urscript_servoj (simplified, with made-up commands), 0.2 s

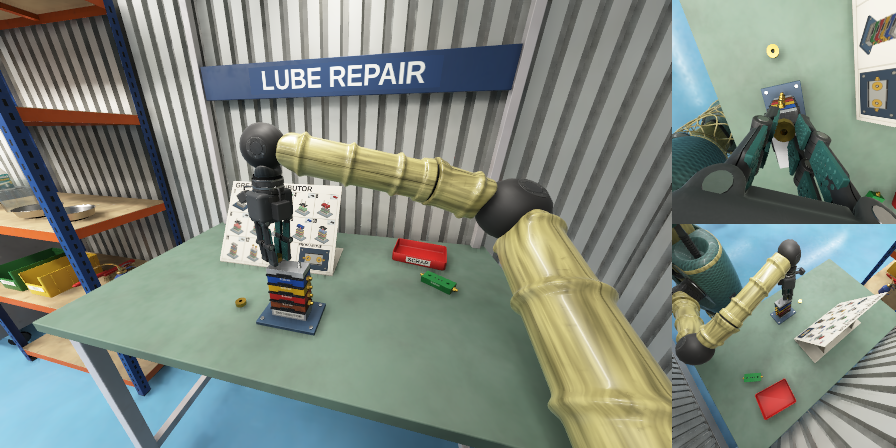R joints 113 17 99 99 -65 -101 -140, 600 123 178, 0 0 -100, 72 -69 0, 23. Torso joints 408. Base. Camera 143 -3 434, 93 -2 -38, -3 -100 0
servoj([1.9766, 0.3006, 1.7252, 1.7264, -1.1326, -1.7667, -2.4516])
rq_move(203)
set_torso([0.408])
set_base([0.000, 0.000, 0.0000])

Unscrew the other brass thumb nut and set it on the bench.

servoj([1.9324, 0.2937, 1.7801, 1.7263, -1.1619, -1.8077, -2.8246])
rq_move(222)
set_base([0.000, 0.000, 0.0001])
